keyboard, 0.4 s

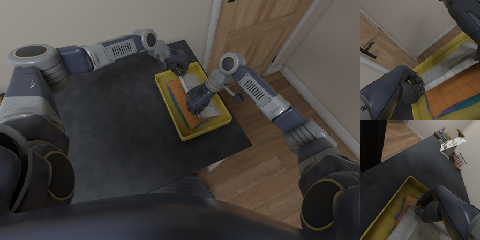R 73 591 322, 4 100 2, -92 4 -39, 0, tips 16 42 123, 21 56 125, 4 51 126, -13 48 121, -27 51 109. L -2 576 510, 3 100 1, -92 4 -40, 0, tips 16 -44 122, 22 -58 125, 4 -59 125, -12 -54 121, -28 -56 110. Base. Head 6 64. Camera 653, 0 90 43, 100 0 0

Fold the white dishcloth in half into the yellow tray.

R> a4 f12 s2 i1 l2 L> a15 f14 s7 i2 l4
